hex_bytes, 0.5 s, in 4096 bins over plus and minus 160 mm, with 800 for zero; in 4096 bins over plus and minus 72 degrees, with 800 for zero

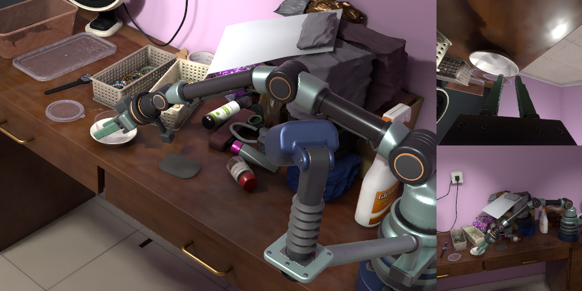R -196 939 1374, -61 67 42, -45 13 -88, 26. Camera 1737, 4 57 82, 100 -7 0

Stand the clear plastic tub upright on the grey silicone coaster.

7977E9790800800800FFF
